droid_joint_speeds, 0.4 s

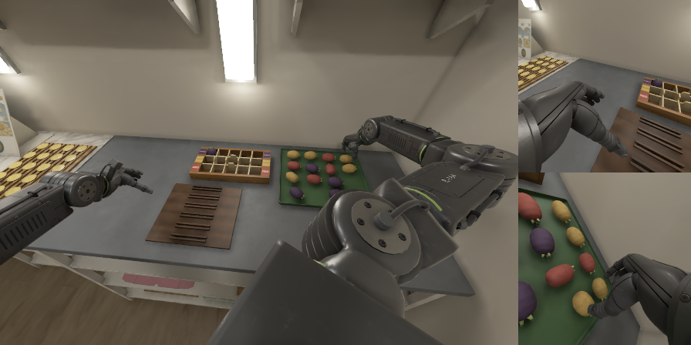R joints 100 122 -113 74 84 -39 -7, 164 -780 961, -13 -9 -99, 76 -64 -5, 35, tips 13 7 105, 12 71 105, 5 36 62, -8 34 55, -18 33 50. L joints 91 -2 -111 57 97 -25 62, 614 -185 1032, -18 -58 -80, -97 22 6, 81, tips 13 10 103, 18 -89 104, 3 -90 105, -11 -90 102, -24 -88 86. Torso joints 799. Base. Head -54 45. Camera 100 -69 1471, 41 -57 -71, -81 -59 0

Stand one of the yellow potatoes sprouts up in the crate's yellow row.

[0.10, -0.04, -0.20, -0.15, 0.09, 0.09, -0.05, 0.57, 0.000, 0.000, 0.000, 0.000, 0.000, 0.000, 0.000, 0.000, 0.000, 0.000, 0.000, 0.000, 0.000, 0.000, 0.000, 0.00, 0.01, 0.00, 0.01, 0.00, 0.00, 0.01, 0.00, 0.000, 0.000, 0.000, 0.000, 0.000, 0.000, 0.000, 0.000, 0.000, 0.000, 0.000, 0.000, 0.000, 0.000, 0.000, 0.000, 0.000, 0.000, 0.000, 0.00, 0.00]
